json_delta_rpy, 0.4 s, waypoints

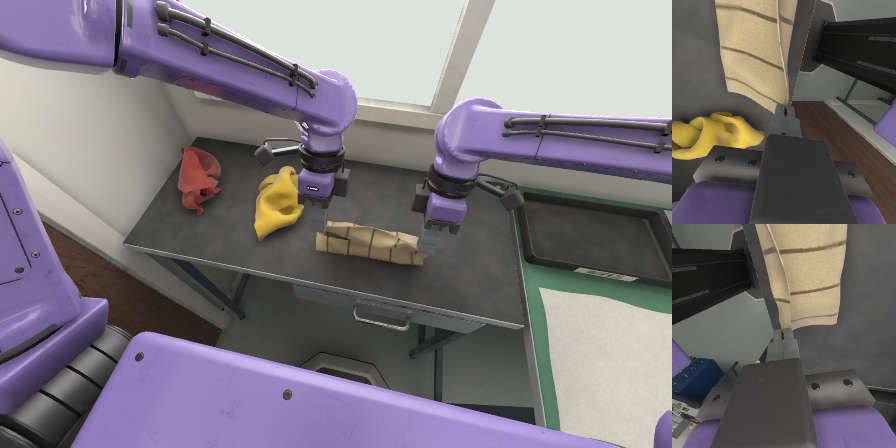R 381 -97 909, -31 0 -95, 95 -2 -31, 3. L 376 102 924, -31 1 -95, -95 1 31, 2. Base. Head 12 58. Camera 117 15 1357, 52 11 -85, 21 -98 0

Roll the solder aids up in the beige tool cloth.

{"right": {"position": {"x": -6.3, "y": 0.7, "z": 2.0}, "rotation": {"roll": 0.3, "pitch": 1.0, "yaw": 0.0}, "grip": 0.06}, "left": {"position": {"x": -6.3, "y": 0.7, "z": 2.0}, "rotation": {"roll": 0.1, "pitch": 0.9, "yaw": 0.0}, "grip": 0.00}}
